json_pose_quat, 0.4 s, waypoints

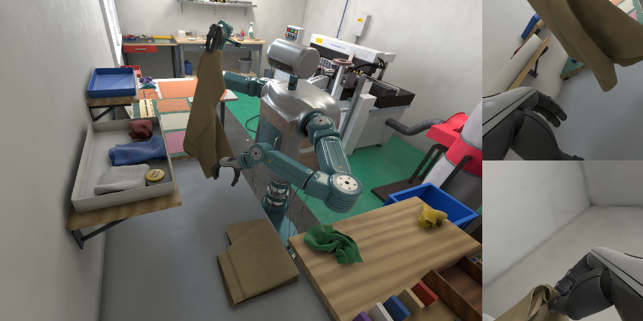R 397 -93 671, 51 60 -61, 26 57 78, 0, tips 15 36 125, 21 50 126, 4 51 126. L 420 180 243, 16 -5 -99, -68 72 -15, 60, tips 15 -9 125, 21 -85 125, 4 -84 125. Base. Camera 667 834 860, -35 -73 -59, -92 38 7
{"right": {"position": [0.397, -0.093, 0.671], "rotation": [0.186, 0.235, 0.867, 0.398], "gripper": 0.000, "thumb": [0.015, 0.036, 0.125], "index": [0.021, 0.050, 0.126], "middle": [0.004, 0.051, 0.126]}, "left": {"position": [0.420, 0.180, 0.243], "rotation": [0.066, -0.370, 0.925, -0.054], "gripper": 0.060, "thumb": [0.015, -0.009, 0.125], "index": [0.021, -0.085, 0.125], "middle": [0.004, -0.084, 0.125]}, "base": [0.000, 0.000, 0.000]}

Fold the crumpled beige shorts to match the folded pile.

{"right": {"rotation": [0.187, 0.234, 0.867, 0.399], "thumb": [0.019, 0.072, 0.108], "index": [0.019, 0.026, 0.113], "middle": [0.005, 0.038, 0.119]}, "left": {"position": [0.419, 0.180, 0.243], "middle": [0.004, -0.083, 0.125]}}
